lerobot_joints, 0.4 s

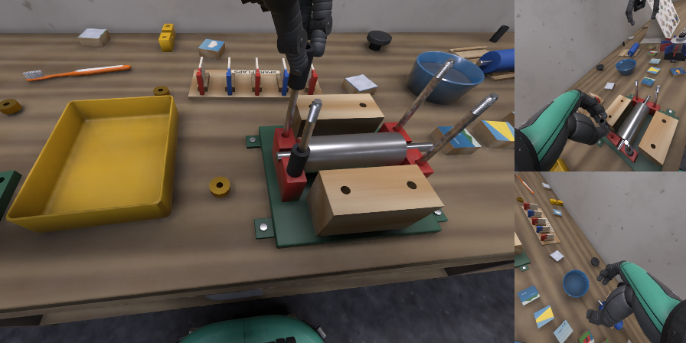R joints 115 68 -35 74 87 -113 -17, 502 -473 241, 0 0 -100, 91 42 0, 59, tips 15 10 124, 23 84 125, 6 84 126, -10 41 66, -21 39 59. L joints 130 34 -71 120 92 -72 68, 411 -74 162, -11 -30 -95, -86 51 -6, 10, tips 15 -34 125, 24 -59 125, 6 -59 125, -10 -43 56, -22 -41 51. Torso joints 98. Base. Head -7 36. Camera 229 -11 248, 56 -10 -82, -11 -99 4
{"right_j1.pos": 114.6, "right_j2.pos": 67.9, "right_j3.pos": -34.9, "right_j4.pos": 73.8, "right_j5.pos": 86.7, "right_j6.pos": -112.5, "right_j7.pos": -17.2, "right_grip.pos": 61, "right_thumb_x.pos": 15.3, "right_thumb_y.pos": 9.9, "right_thumb_z.pos": 124.3, "right_index_x.pos": 23.4, "right_index_y.pos": 83.6, "right_index_z.pos": 125.3, "right_middle_x.pos": 6.1, "right_middle_y.pos": 83.6, "right_middle_z.pos": 125.5, "right_ring_x.pos": -10.0, "right_ring_y.pos": 40.6, "right_ring_z.pos": 65.8, "right_little_x.pos": -21.1, "right_little_y.pos": 39.4, "right_little_z.pos": 59.3, "left_j1.pos": 130.2, "left_j2.pos": 34.0, "left_j3.pos": -71.4, "left_j4.pos": 119.9, "left_j5.pos": 92.4, "left_j6.pos": -72.5, "left_j7.pos": 68.3, "left_grip.pos": 10, "left_thumb_x.pos": 14.9, "left_thumb_y.pos": -34.4, "left_thumb_z.pos": 124.6, "left_index_x.pos": 23.7, "left_index_y.pos": -59.5, "left_index_z.pos": 125.2, "left_middle_x.pos": 6.1, "left_middle_y.pos": -58.8, "left_middle_z.pos": 125.4, "left_ring_x.pos": -10.2, "left_ring_y.pos": -43.4, "left_ring_z.pos": 55.8, "left_little_x.pos": -21.8, "left_little_y.pos": -41.4, "left_little_z.pos": 50.9, "t1.pos": 98.1, "forward.pos": 0.0, "left.pos": 0.0, "turn_left.pos": 0.0, "pan.pos": -7.0, "tilt.pos": 35.6}

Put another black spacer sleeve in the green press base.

{"right_j1.pos": 114.4, "right_j2.pos": 68.0, "right_j3.pos": -34.9, "right_j4.pos": 73.9, "right_j5.pos": 86.8, "right_j6.pos": -112.5, "right_j7.pos": -17.1, "right_grip.pos": 61, "right_thumb_x.pos": 15.3, "right_thumb_y.pos": 9.6, "right_thumb_z.pos": 124.3, "right_index_x.pos": 23.3, "right_index_y.pos": 83.5, "right_index_z.pos": 125.3, "right_middle_x.pos": 6.1, "right_middle_y.pos": 83.8, "right_middle_z.pos": 125.6, "right_ring_x.pos": -10.0, "right_ring_y.pos": 40.6, "right_ring_z.pos": 65.1, "right_little_x.pos": -20.8, "right_little_y.pos": 39.5, "right_little_z.pos": 59.3, "left_j1.pos": 128.9, "left_j2.pos": 35.2, "left_j3.pos": -73.9, "left_j4.pos": 122.7, "left_j5.pos": 89.7, "left_j6.pos": -70.0, "left_j7.pos": 69.7, "left_grip.pos": 0, "left_thumb_x.pos": 14.9, "left_thumb_y.pos": -52.5, "left_thumb_z.pos": 118.6, "left_index_x.pos": 22.7, "left_index_y.pos": -53.0, "left_index_z.pos": 123.2, "left_middle_x.pos": 5.6, "left_middle_y.pos": -47.4, "left_middle_z.pos": 119.9, "left_ring_x.pos": -10.3, "left_ring_y.pos": -43.7, "left_ring_z.pos": 55.6, "left_little_x.pos": -21.1, "left_little_y.pos": -40.6, "left_little_z.pos": 51.7, "t1.pos": 98.4, "forward.pos": 0.0, "left.pos": 0.2, "turn_left.pos": 0.0, "pan.pos": -7.1, "tilt.pos": 35.6}
